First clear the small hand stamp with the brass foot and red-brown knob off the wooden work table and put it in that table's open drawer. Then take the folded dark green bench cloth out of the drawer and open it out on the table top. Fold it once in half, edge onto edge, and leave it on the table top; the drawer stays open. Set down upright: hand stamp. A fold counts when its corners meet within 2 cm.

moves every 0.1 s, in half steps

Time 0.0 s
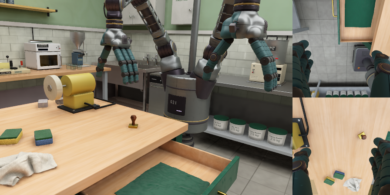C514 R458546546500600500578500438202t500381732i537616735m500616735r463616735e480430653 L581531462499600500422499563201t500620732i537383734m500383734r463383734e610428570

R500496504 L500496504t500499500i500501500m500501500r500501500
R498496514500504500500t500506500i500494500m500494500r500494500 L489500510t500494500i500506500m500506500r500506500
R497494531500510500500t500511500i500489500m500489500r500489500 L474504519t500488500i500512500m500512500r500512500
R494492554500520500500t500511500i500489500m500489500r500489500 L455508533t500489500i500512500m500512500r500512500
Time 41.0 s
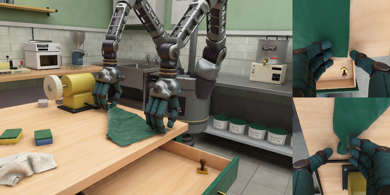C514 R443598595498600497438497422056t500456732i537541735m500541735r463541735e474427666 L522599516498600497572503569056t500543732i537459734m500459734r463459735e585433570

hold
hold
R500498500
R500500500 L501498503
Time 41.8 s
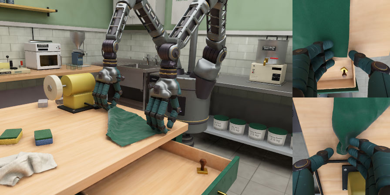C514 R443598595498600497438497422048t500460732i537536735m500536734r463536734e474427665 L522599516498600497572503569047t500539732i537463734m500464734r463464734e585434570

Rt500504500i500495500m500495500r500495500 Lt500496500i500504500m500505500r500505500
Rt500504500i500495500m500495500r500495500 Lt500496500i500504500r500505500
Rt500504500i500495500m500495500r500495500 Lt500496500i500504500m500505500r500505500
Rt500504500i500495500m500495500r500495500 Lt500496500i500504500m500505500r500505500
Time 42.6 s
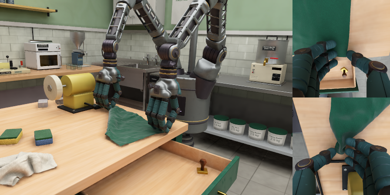C514 R443598595498600497438497422027t500469731i537525735m500524734r463524734e474427665 L522599516498600497572503569027t500531732i537473734m500475734r463476734e585434570

Rt500504501i500495500m500495500r500495500 Lt500496500i500504500m500505500r500505500
Rt500504501i500495500m500495500r500495500 Lt500496500i500504500m500505500r500505500
Rt500504500i500495500m500495500r500495500 Lt500496500i500504500r500505500
Rt500505500i500495500m500495500r500495500 Lt500496500i500504500m500505500r500505500
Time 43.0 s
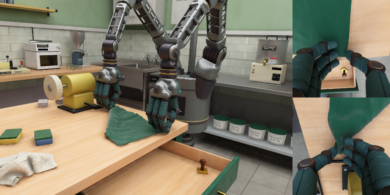C514 R443598595498600497438497422017t500473732i537519735m500518735r463518735e474427665 L522599516498600497572503569018t500527731i537477734m500480734r463482735e585434570

Rt500506500i500495500m500495500r500495500 Lt500496500i500504500m500505500r500505500
R502498501i500494500m500495500r500495500 Lt500496500i500504500m500505500r500505500
R502500501t500505500i500494500m500495500r500495500 Lt500496500i500504500m500505500r500505500
Rt500505500i500494500m500495500r500495500 Lt500496500i500504500m500505500r500505500
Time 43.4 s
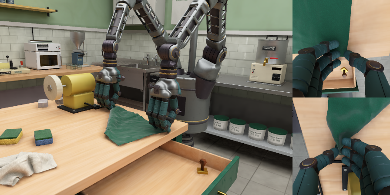C514 R443599594498600497438497422007t500478732i537514735m500513735r463513735e473427665 L522599516498600497572503569009t500523731i537481734m500485734r463487735e585434570

R501500503t500505500i500494500m500495500r500495500 Lt500496500i500504500m500505500r500504500
R501500503t500505500i500494500m500495500r500495500 Lt500496500i500504500m500504500r500503500
R501500503t500506500i500494500m500494500r500495500 Lt500496500i500504500m500505500r500505500
R499500502t500506499r500496500 Lt500496500i500504500m500505500r500505500
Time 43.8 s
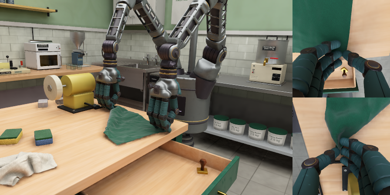C514 R443599594498600497438497422000t500482733i537507735m500510736r463507735e473428665 L522599516498600497572503569000t500519731i537486734m500491735r463491735e585434570

R499500502t500504498i500498499m500496498r500499499 Lt500496500i500504500m500505500
R501502503t500507497i500497498m500494497r500498499 L500500500t500496500i500504500
Rt500510496i500496498m500492497r500497499 Lt500495500i500504500
Rt500511496r500496499 Lt500495500i500504500
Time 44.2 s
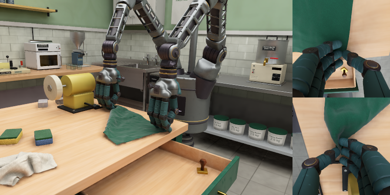C514 R443600595498600497438497422000t500483733i537503734m500511736r463504734e473428665 L522599516498600497572503569000t500517733i537491734m500492736r463495735e585434570

Rt500510496m500491497 Lt500494499i500505500
Lt500493499
R500500500 Lt500493499
L499500502t500493499
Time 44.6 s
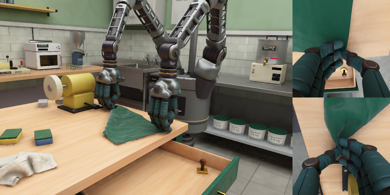C514 R443600595498600497438497422000t500484732i537502733m500512737r463502733e473428664 L522599516498600498572503569000t500515733i537495734m500491736r463495735e585434570

Lt500496498
Lt500494497i500502499m500507497r500502499
Lt500491496i500503499m500508497r500503499
Lt500490496i500504499m500508497
Lr500502499
hold
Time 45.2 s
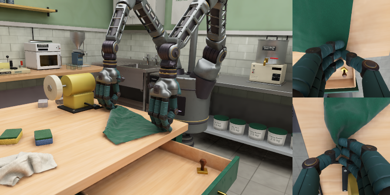C514 R443600595498600498438497422000t500484732i537502733m500512737r463502733e473428664 L522599516498600497572503569000t500513733i537499733m500491736r463498733e585434570

hold
L502496501t500494497i500496500m500505497r500497500
L502492501500502500500t500509499i500482502m500492499r500482502
L499492502503504499500t500522500i500469502m500469502r500475501
L497494501503506497500t500529500i500466501m500477499r500468501
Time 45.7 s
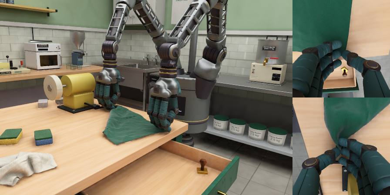C514 R443600594498600498438497422000t500484732i537502733m500512737r463502733e473428665 L522598516498600497573503568001t500516732i537490734m500487735r463490734e585434570

L500496500503506497500t500524500m500484498r500477500
L500498500i500487499m500490497r500484500
Li500494500r500492500
Lm500494500
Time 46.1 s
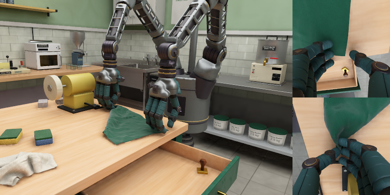C514 R443600594498600498438497422000t500484732i537502733m500512737r463502733e473428665 L522598516499600499575501566053t500543732i537460734m500461734r463461734e585435569

L499496502
hold
L499496502
L499496502
hold
L499496502
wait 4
L501500503
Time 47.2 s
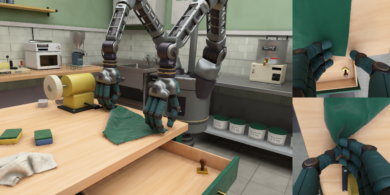C514 R443600594498600498438497422000t500484732i537502733m500512737r463502733e473428665 L521598516499600499575501566055t500543732i537459735m500460734r463459734e585435569

L501504503
L502504501
L500504500
L500502500
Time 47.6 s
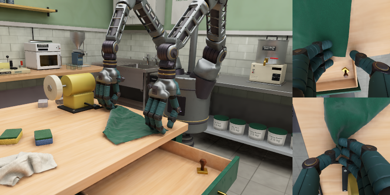C514 R443600594498600498438497422000t500484732i537502733m500512737r463502733e473428665 L521599516500600499575501566055t500543732i537459734m500460734r463459734e584435568

L501502503
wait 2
Lt500495500i500504500m500504500r500505500
hold
Lm500504500
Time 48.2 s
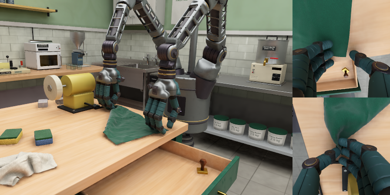C514 R443600594498600498438497422000t500484732i537502733m500512737r463502733e473428664 L521599516499600499575501566053t500542732i537461734m500461734r463461734e584435568

Lt500495500i500504500m500504500r500505500
Lt500495500i500504500m500504500r500505500
Lt500495500m500504500
Lt500495500i500504500m500504500r500505500
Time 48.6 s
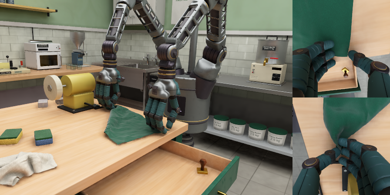C514 R443600594498600497438497422000t500484732i537502733m500512737r463502733e473428664 L521599516500600500575501566043t500538732i537465734m500466734r463467734e584436568

Lt500495500i500504501m500504501r500505500
Lt500495500m500504501
Lt500495500i500504500m500504500r500505500
Lt500495500i500505500m500505500r500505500
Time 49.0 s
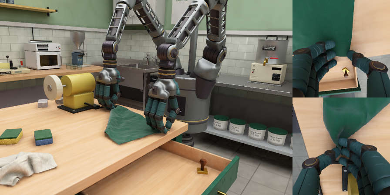C514 R443600594498600498438497422000t500484732i537502733m500512737r463502733e473428664 L521599516499600499575501566033t500533732i537470734m500471735r463473734e584436568

Lt500495500i500505500m500505500
Lt500495500i500504500m500505500r500505500
Lt500495500i500505500m500505500r500505500
Lt500495500i500505500m500505500
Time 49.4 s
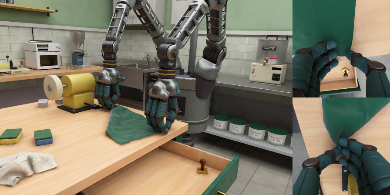C514 R443600594498600497438497422000t500484732i537502733m500512737r463502733e473428664 L521599516500600500575500566024t500529732i537475734m500477734r463479734e584436568

Lt500495500m500505500r500505500
Lt500494500i500505500m500505500r500505500
Li500505500m500505500r500505500
L500502500t500494500m500505500r500505500
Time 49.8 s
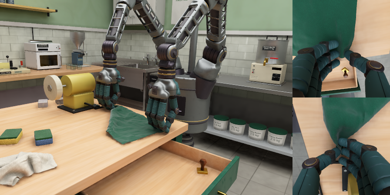C514 R443600594498600497438497422000t500484732i537502733m500512737r463502733e473428664 L521599516500600500575500566014t500524732i537480734m500482735r463484734e584436568

Lt500494500i500505500m500505500r500505500
Lt500494500i500505500m500505500r500505500
Lt500494500i500505500m500505500r500505500
L500500500t500494499i500505500m500506499r500505500
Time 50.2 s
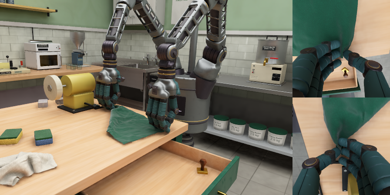C514 R443600595498600497438497422000t500484732i537502733m500512737r463502733e473428664 L521599516500600500575500566006t500521733i537486734m500486735r463490735e584436568

Lt500498499i500505500m500502499r500505500
Lt500498499i500505500
Li500505500
Li500505500
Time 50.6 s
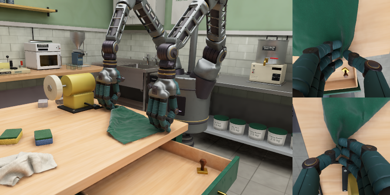C514 R443600594498600498438497422000t500484732i537502733m500512737r463502733e473428664 L521599516500600500575501566006t500520733i537491735m500485735r463494735e584435568

Lt500495498i500501499m500504498r500501499
L499502502t500491497i500502499m500506498r500503499
Lt500489496i500502498m500507498r500505498
Lm500506498
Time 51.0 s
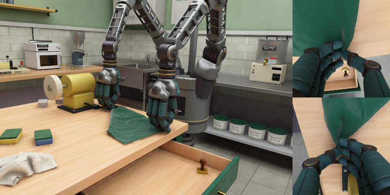C514 R443600594498600498438497422000t500484732i537502733m500512737r463502733e473428664 L521599516500600500575501566000t500516731i537494734m500488734r463497734e584436568

L502500501i500502499
Lt500493497
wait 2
R498480499 L499480497
R494458493 L496456494
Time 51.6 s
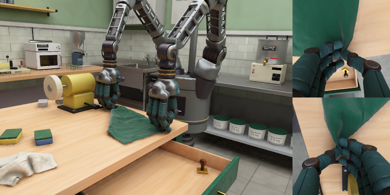C514 R443599595498600498438497422000t500484732i537502733m500512737r463502733e473428665 L521599516500600500575501566000t500516731i537495733m500488734r463499733e584435569

R491430490 L491428490
R490414487 L489414486
R484410482497500501500 L484408482497498501500
R478412475 L483412479
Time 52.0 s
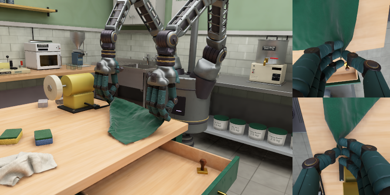C514 R441585592498600497438496422000t500484732i537502733m500512737r463502733e476422672 L519585513499600499575501566000t500515731i537495733m500488734r463499733e588430573

R473412468498500504500 L482412472497496503500
R466412459497500503500 L478412466496494505500
R461414450494500504500 L476414461493494506500
R454418447493500506500 L471418457492492508500
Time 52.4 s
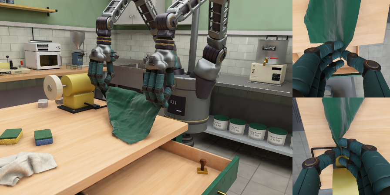C514 R434565583496600493438492422000t500484732i537502733m500512737r463502733e478420675 L514565506496600495572506569000t500515731i537495733m500487734r463499733e591426577

R449420442492500508500 L470420454492492508500
R449422438491500509500 L470422454490490509500
R449424436490500509500 L468426453490490509500
R448426435490500509500 L466426452490490509500
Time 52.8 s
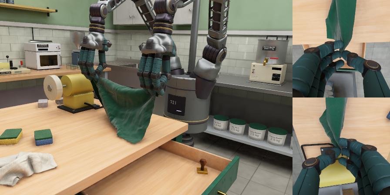C514 R423549569491599488439485423000t500484732i537502733m500512737r463502733e478421673 L507549496490599489567515573000t500515731i537495733m500487734r463499733e591424579

R444430434490500509500 L463430446490492509500
R443436431490500509500 L458436442490494509500
R440444428489500510500 L454444436490496509500
R437450424489502510500 L449450432490496509500
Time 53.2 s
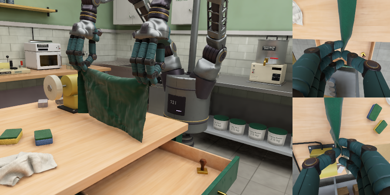C514 R412537557487598483439479423000t500484732i537502733m500512737r463502733e476425666 L499537485486598483563522575000t500515731i537495733m500487734r463499733e587426577

R436456422489502510500 L445456427490496509500
R434462421490500509500 L440462423488498508500
R436470426490500509500 L439470425489498506500
R441476430490500509500 L443476431490500507500
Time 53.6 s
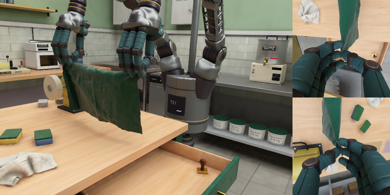C514 R397527538482596477440471425000t500484732i537502733m500512737r463502733e472436653 L486527467482596477560529575000t500515731i537495733m500487734r463499733e576436571

R456482446 L456482446491500505500
R472486464493500506500 L473486462491500505500
R485490485 L487490485
L496492498
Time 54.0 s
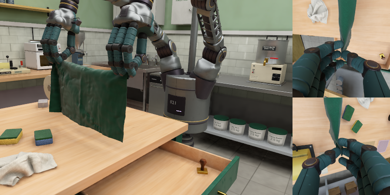C514 R390525529480595474441468426000t500484732i537502733m500512737r463502733e470444646 L479525458480594474559533574000t500515731i537495733m500487734r463499733e570445567

hold
hold
R502498501499500502500
hold
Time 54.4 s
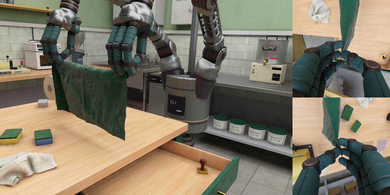C514 R390525529479594473441466426000t500484732i537502733m500512737r463502733e470443647 L478524458479594473559534573000t500515731i537495733m500487734r463499733e570444567

hold
L503496503
hold
hold
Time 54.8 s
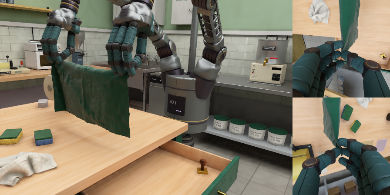C514 R390525529479594473442466426000t500484732i537502733m500512737r463502733e470443647 L478525458479594473559534573000t500515731i537495733m500487734r463499733e570444567

hold
hold
hold
hold
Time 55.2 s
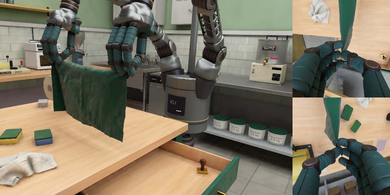C514 R390525529479594473442466426000t500484732i537502733m500512737r463502733e470443647 L478525458479594473559534573000t500515731i537495733m500487734r463499733e570444567

hold
hold
hold
hold
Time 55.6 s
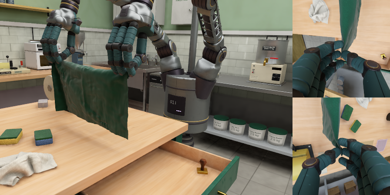C514 R390525529479594473442466426000t500484732i537502733m500512737r463502733e470443647 L478525458479594473559534573000t500515731i537495733m500487734r463499733e570444567

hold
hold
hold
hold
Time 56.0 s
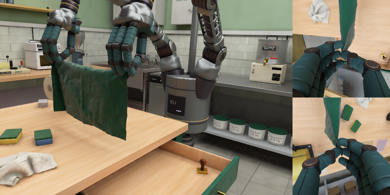C514 R390525529479594473442466426000t500484732i537502733m500512737r463502733e470443647 L478525458479594473559534573000t500515731i537495733m500487734r463499733e570444567

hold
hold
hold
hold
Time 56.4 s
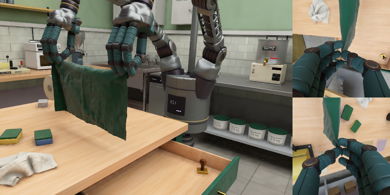C514 R390525529479594473442466426000t500484732i537502733m500512737r463502733e470443647 L478525458479594473559534573000t500515731i537495733m500487735r463499733e570444567

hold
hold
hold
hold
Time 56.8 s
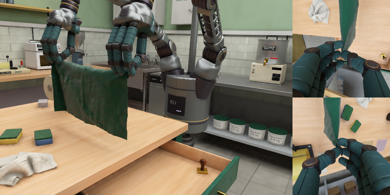C514 R390525529479594473442466426000t500484732i537502733m500512737r463502733e470443647 L478525458479594473559534573000t500515731i537495733m500487735r463499733e570444567

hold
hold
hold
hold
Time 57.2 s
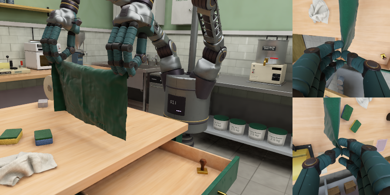C514 R390525529479594473442466426000t500484732i537502733m500512737r463502733e470443647 L478525458479594473559534573000t500515731i537495733m500487735r463499733e570444567

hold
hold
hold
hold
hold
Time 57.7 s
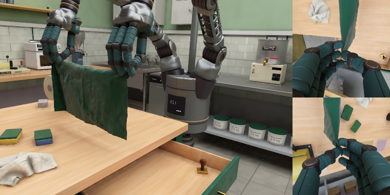C514 R390525529479594473442466426000t500484732i537502733m500512737r463502733e470443647 L478525458479594473559534573000t500515731i537495733m500487735r463499733e570444567

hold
R503500503 L503500503
R507514510501500498500 L507514510503500499500
R511532516503500499500 L513532515
R517552525503500497500 L520552524503500497500
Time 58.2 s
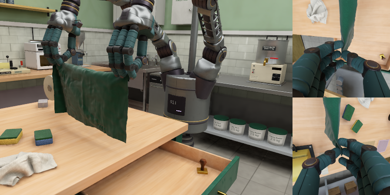C514 R391528530480594474441467426000t500484732i537502733m500512737r463502733e470443647 L479528459479594474559533574000t500515731i537495733m500487735r463499733e571443567

R528564536506500496500 L530564535506500496500
R535568548507500494500 L538568547507500494500
R544566554508500492500 L546564555510500493500
R548562560509500491500 L548562560510500493500
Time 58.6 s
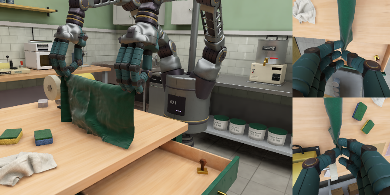C514 R398544539483596478440472425000t500484732i537502733m500512737r463502733e471438652 L487543468483596478560527575000t500515731i537495733m500487735r463499733e576439569

R548562560510500491500 L548562559510500491500
R546564560510500491500 L548564559510500491500
R547564558510500491500 L547562558512500492500
R546564560511500490500 L546562560512500492500
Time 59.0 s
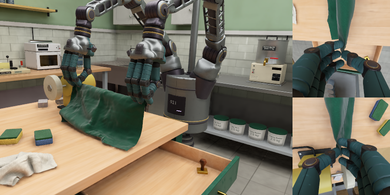C514 R406556550487598483439479424000t500484732i537502733m500512737r463502733e471434657 L495556479487598483561521576000t500515731i537495733m500487735r463499733e580435571

R546562560511500490500 L548562560510500491500
R546562560510500491500 L548562560510500491500
R547564558510500491500 L548564560512500492500
R547564558510500491500 L547564558512500492500
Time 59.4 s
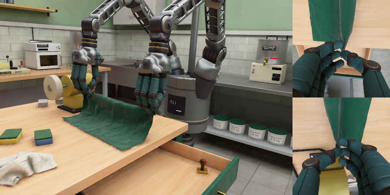C514 R417572563493599491438488422000t500484732i537502733m500512737r463502733e471433659 L506572493493599491562512578000t500515731i537495733m500487735r463499733e583433571

R546564560510500491500 L548564559510500491500
R548562560510500491500 L546562560510500491500
R548558560510500491500 L548558560510500493500
R545550557 L545550557507500494500
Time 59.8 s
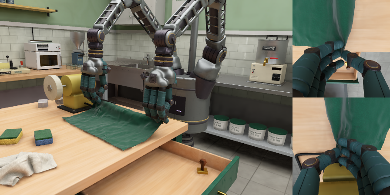C514 R426584574498600497437496422000t500484732i537502733m500512737r463502733e471433659 L515584504498600497562504578000t500515731i537495733m500487735r463499733e584434570

R543542552504500495500 L542540554506500496500
R540532548 L539532550
R533528543 L536528542e511502496
R523526528 L523526528e502510490
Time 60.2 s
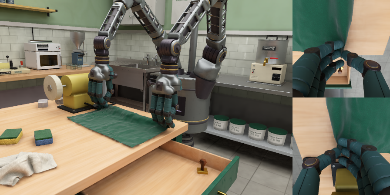C514 R435594586500600499437499422000t500484732i537502733m500512737r463502733e471431661 L524594515499600499562501578000t500515731i537495733m500487735r463499733e586432571

R510526513 L508524512e491516485
R501516503 L501516503
hold
hold
